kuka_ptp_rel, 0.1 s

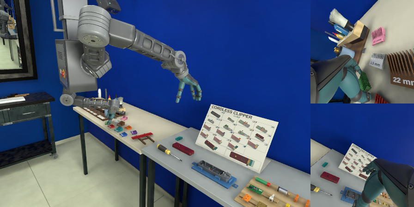R joints 38 126 -49 124 106 -34 8, 392 -509 1281, 0 0 -100, 100 0 0, 96, tips 15 -12 123, 21 106 124, 4 106 125, -13 107 122. L joints -16 19 -22 107 -27 -105 82, 282 315 875, -35 15 -92, -40 -92 0, 38, tips 15 -10 124, 15 -83 125, 6 -44 74, -10 -40 66. Torso joints 558. Base. Camera -246 -1175 1534, 53 79 -30, 83 -55 3

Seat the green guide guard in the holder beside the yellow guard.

L: GRIP(24.2)
